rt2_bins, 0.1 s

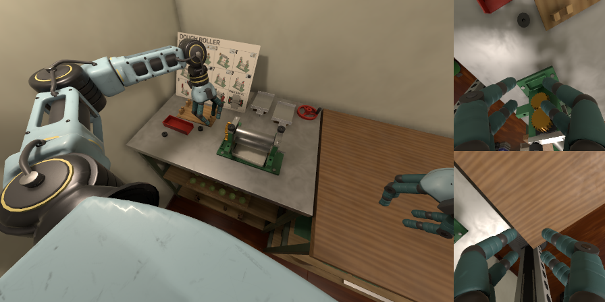R 371 -265 215, 0 0 -100, -51 -86 0, 32, tips 19 -24 131, 19 24 131, -19 24 131, -19 -25 131. L 472 303 138, -9 -23 -97, 93 -37 0, 34, tips 19 25 131, 19 -25 131, -19 -25 131, -19 25 131. Base. Head 29 56. Camera 116 34 558, 49 27 -83, 48 -88 0

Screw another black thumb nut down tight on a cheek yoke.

0 128 128 128 128 128 128 182 128 128 128 128 128 128 128 128 128 128 128 128 131 134 122 126 128 154 177 128 128 128 128 128 128 128 128 128 128 128 128 128 128 128 128 128
